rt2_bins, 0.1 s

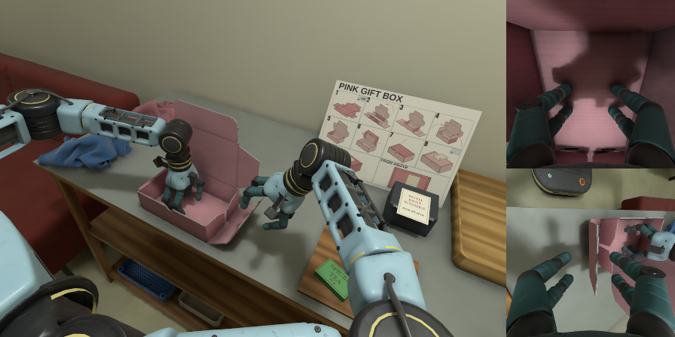R 473 -212 130, 1 51 -86, 1 86 51, 52, tips 19 -34 131, 19 34 131, -19 39 130, -19 -34 131. L 485 29 17, 0 0 -100, 100 -1 0, 52, tips 19 35 131, 19 -33 131, -19 -35 131, -19 35 131. Base. Camera 63 -389 614, 70 34 -63, 48 -88 5

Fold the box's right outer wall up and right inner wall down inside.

0 128 128 128 128 128 128 135 128 128 128 128 128 128 128 126 128 128 128 128 128 128 128 128 128 128 125 128 128 128 128 128 128 128 128 128 128 128 128 128 128 128
